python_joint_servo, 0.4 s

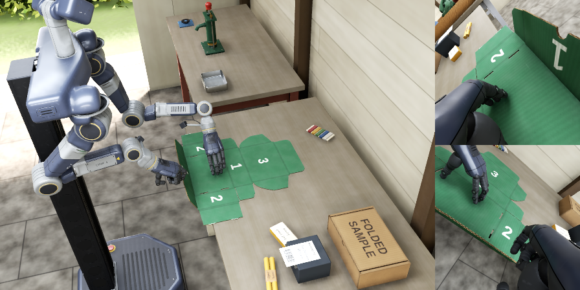R joints 11 -41 -23 131 -19 -55 8, 284 -136 112, 0 1 -100, 100 -2 0, 28, tips 16 17 107, 16 77 108, 6 44 74, -10 40 66, -21 39 60. L joints 1 25 -15 62 44 -79 -84, 469 37 16, 2 -1 -100, 1 100 -1, 96, tips 15 12 123, 21 -104 125, 4 -108 125, -13 -107 122, -28 -104 102. Torso joints 662. Base. Camera 256 -1456 1314, 13 77 -62, 97 -22 -8
right.servo_j([0.198, -0.717, -0.398, 2.287, -0.334, -0.968, 0.145])
right.gripper.move(0.028)
right.move_thumb(0.016, 0.017, 0.107)
right.move_index(0.016, 0.077, 0.108)
right.move_middle(0.006, 0.044, 0.074)
right.move_ring(-0.010, 0.040, 0.066)
right.move_little(-0.021, 0.039, 0.060)
left.servo_j([0.019, 0.433, -0.258, 1.084, 0.759, -1.387, -1.467])
left.gripper.move(0.096)
left.move_thumb(0.015, 0.012, 0.123)
left.move_index(0.021, -0.104, 0.125)
left.move_middle(0.004, -0.108, 0.125)
left.move_ring(-0.013, -0.107, 0.122)
left.move_little(-0.028, -0.104, 0.102)
torso.move(0.662)
base.move(0.000, 0.000, 0.000)

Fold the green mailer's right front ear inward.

right.servo_j([0.124, -0.837, -0.211, 2.338, -0.187, -0.871, 0.063])
right.move_thumb(0.016, 0.017, 0.106)
right.move_ring(-0.010, 0.040, 0.065)
left.servo_j([0.009, 0.436, -0.272, 1.066, 0.726, -1.384, -1.448])
left.move_index(0.021, -0.106, 0.124)
left.move_middle(0.006, -0.101, 0.127)
